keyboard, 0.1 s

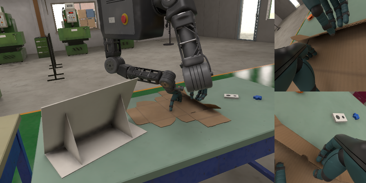R 306 466 1100, -30 95 -12, 88 32 35, 21, tips 15 29 125, 21 64 126, 4 66 125, -13 65 121. L 194 515 1103, -6 100 3, -53 -1 -85, 96, tips 15 22 117, 19 -119 115, 2 -122 114, -13 -120 114. Base. Camera 521, -2 35 94, 100 7 0

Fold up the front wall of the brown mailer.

R> f1 z3
